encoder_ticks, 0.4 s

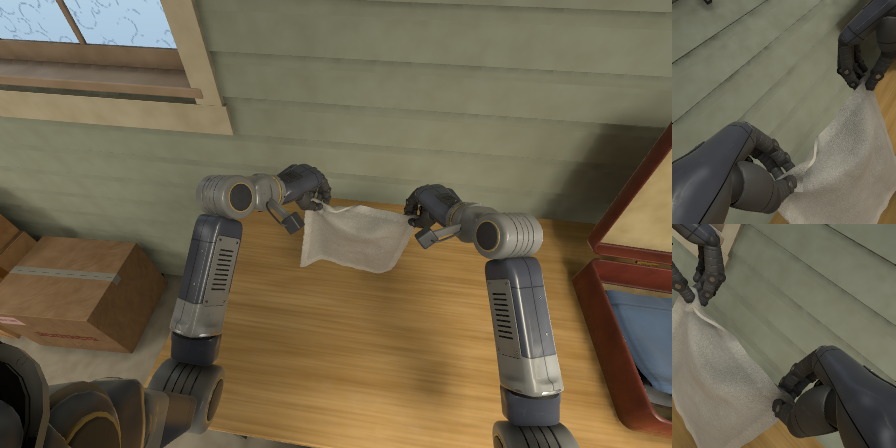R joints 15 25 -24 99 26 -64 -8, 576 -82 1077, 29 23 -93, 86 37 36, 0, tips 16 44 122, 20 59 126, 4 58 126, -12 51 122, -28 53 109. L joints 17 26 -18 100 34 -70 -24, 575 119 1095, 32 -21 -92, -79 48 -38, 0, tips 17 -43 123, 22 -59 126, 4 -58 126, -13 -51 122, -27 -53 109. Torso joints 716. Base. Head 9 49. Camera 111 12 1574, 65 10 -75, 15 -99 0
2220,2330,1772,3173,2347,1314,1952,0,16,44,122,20,59,126,4,58,126,-12,51,122,-28,53,109,2241,2345,1848,3181,2440,1255,1780,0,17,-43,123,22,-59,126,4,-58,126,-13,-51,122,-27,-53,109,716,0,0,2048,2147,2603

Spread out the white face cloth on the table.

2209,2364,1765,3150,2308,1331,1943,0,18,66,112,20,41,118,4,50,122,-12,52,122,-28,53,109,2212,2355,1843,3156,2371,1297,1840,0,19,-67,111,20,-41,119,4,-49,122,-13,-51,121,-27,-53,109,716,0,0,2048,2147,2605
